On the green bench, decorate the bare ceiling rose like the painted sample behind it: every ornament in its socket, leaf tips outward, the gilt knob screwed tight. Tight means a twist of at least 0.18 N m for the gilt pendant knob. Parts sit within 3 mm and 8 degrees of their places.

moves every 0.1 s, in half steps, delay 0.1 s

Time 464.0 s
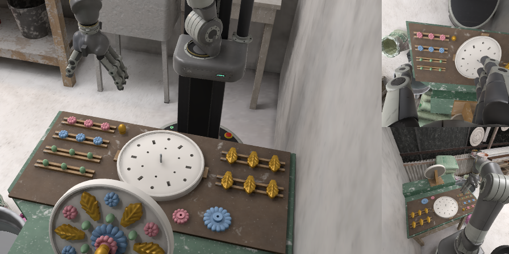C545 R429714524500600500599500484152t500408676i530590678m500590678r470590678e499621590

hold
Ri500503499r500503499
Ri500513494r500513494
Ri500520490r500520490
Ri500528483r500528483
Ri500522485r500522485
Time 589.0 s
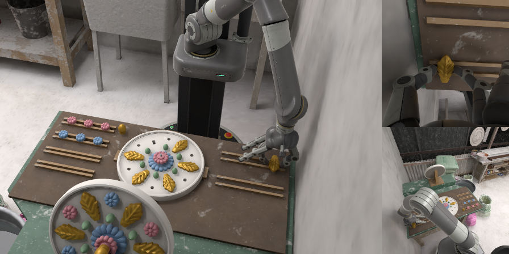C545 R589786496500600500402500521038t500468677i530624657m500530679r470621660e557642553

Rt500508496i500493506m500484494r500494504
Rt500509497i500492506m500486495r500492506
Rt500511497i500492506m500486496r500492506
Ri500492506r500492505
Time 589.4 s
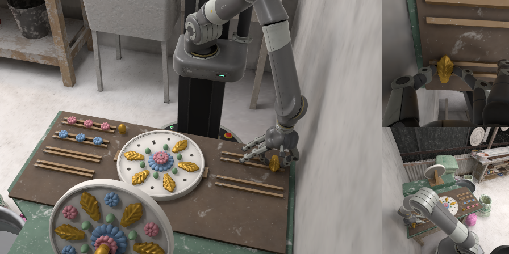C545 R589786496500600500402500521037t500467676i530616664m500528678r470615665e557642553

R500492500i500492505r500492505
R500476500i500492505r500492505
R496458500500496500500i500492505r500492505
R489442501500490500500i500492505r500492504
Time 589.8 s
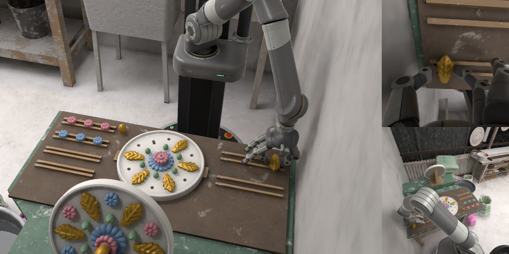C545 R589781496500600500402500520037t500468676i530605671m500528678r470604672e556639555

R472448506500474500500i500492504
R445472512501450502500
R424492514501430502500i500496502r500496502
R411500516502418499500i500496501
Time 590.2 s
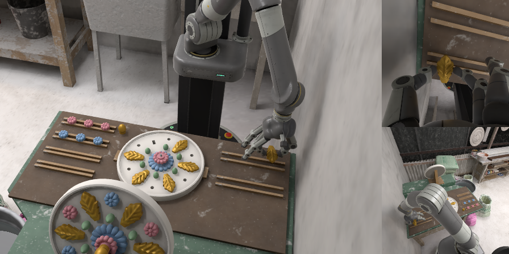C545 R578774498500600500401500484037t500468676i530597675m500528678r470598675e546633559

R408500520502416499500e429480504
R408500520500416500500e433482507
R409500517501416502500
R412500518503418501500
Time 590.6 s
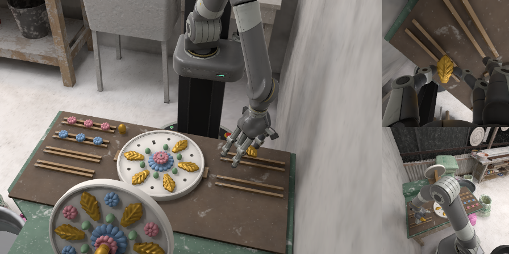C545 R560774502500600500426500432037t500468676i530594676m500528678r470595676e531629561

R414500517502420499500
R414500517500422500500
R416498516501422502500
R418500517501422502500
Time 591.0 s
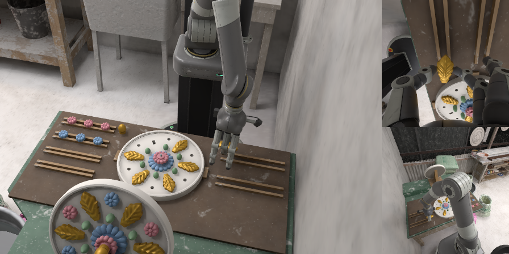C545 R538774506500600500488500401037t500468676i530594676m500528678r470595676e520627565

R416500518500424500500
R416500518500424500500
R418500517501424502500
R418500517501424502500
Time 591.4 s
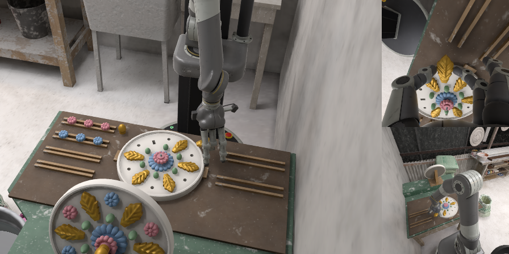C545 R522774510500600500539500408037t500468676i530594676m500528678r470595677e510625569

R417500515501422502500
R416500516501422502500
R416500518502424499500
R418500517502424499500
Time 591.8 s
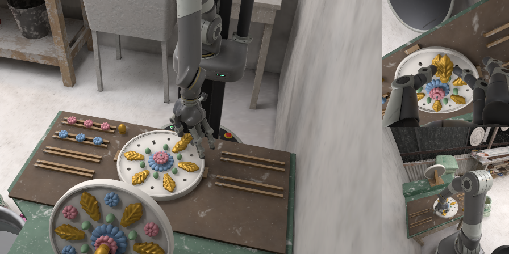C545 R503774514500600500585500447037t500468676i530594676m500528678r470595677e500625574

R417500515501422502500
R418500517499422503500
R424500516500430500500e451508527
R436504512500442500500e454512520
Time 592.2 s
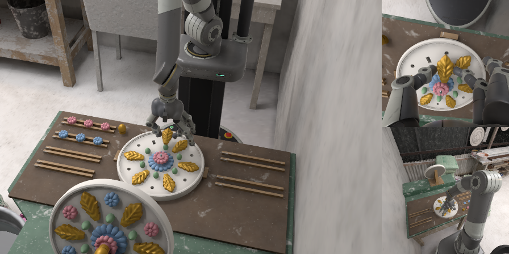C545 R485774518500600500600500504037t500468676i530594676m500528678r470595677e490627579

R455512509500458500500e468510508
R480518504501478502500
R494518501
hold
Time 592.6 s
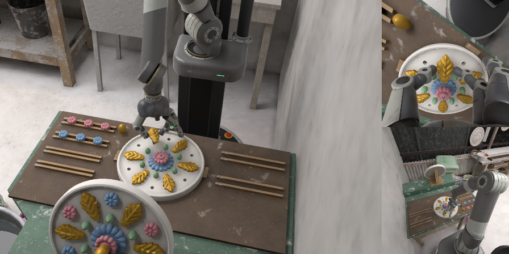C545 R477777520500600501595500530037t500468676i530594676m500528678r470595677e484629578

R501502502500500500500
hold
R500500500498500501500
hold
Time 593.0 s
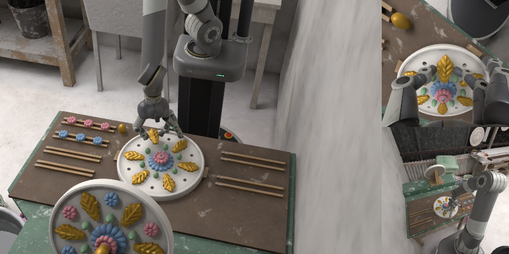C545 R476778520500600500595500530037t500468676i530594676m500528678r470595677e484629578

hold
Rt500510498m500487497
Rt500508499m500490498
Rt500506499i500501500m500492498
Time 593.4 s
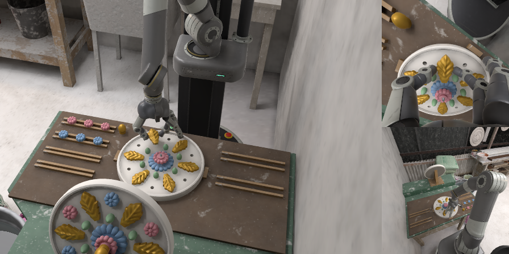C545 R477778520500600500595500530037t500468676i530594676m500529678r470595677e484629578

Rt500505499i500503499m500493498r500502499
Rt500504499i500505498r500505497
R500500500499498498500i500507497m500494499r500507496
Ri500508496r500508495
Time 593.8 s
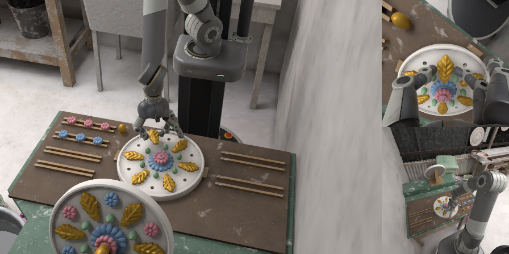C545 R477778520500600500595500531038t500468676i530600674m500530678r470600674e484629579

R500500500500500500500t500503499i500508496m500495499r500508496
Ri500507496r500508496
R500498500i500506496r500506497
R500500500i500505497m500495499r500504497
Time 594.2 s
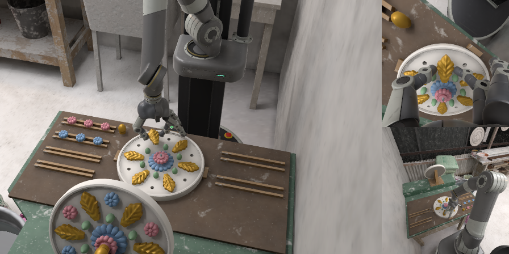C545 R477777520500600500595500531039t500468676i530608669m500530678r470609669e484629579

R499508498i500504497r500503498
R498514496i500503498r500503498
R497518499i500502499
R498520501i500502499r500502499
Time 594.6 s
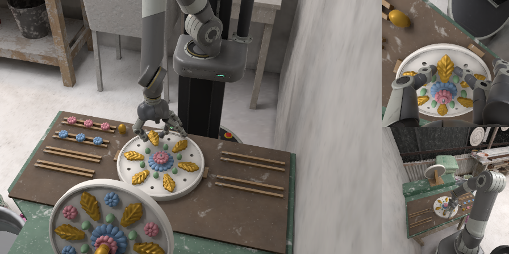C545 R476780519500600500595500531039t500468676i530612667m500530679r470612667e482631577

R500518500
R502514499
R500506500
hold
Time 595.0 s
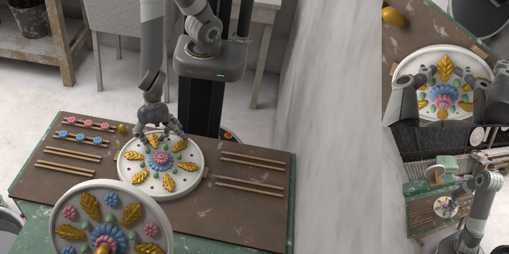C545 R476783519500600500595500531039t500468676i530613666m500530678r470614666e481632574

hold
R500502500t500502499m500497499
R500502500500502500500t500501500m500499500
Rt500499500m500501500
Rt500498500m500502500
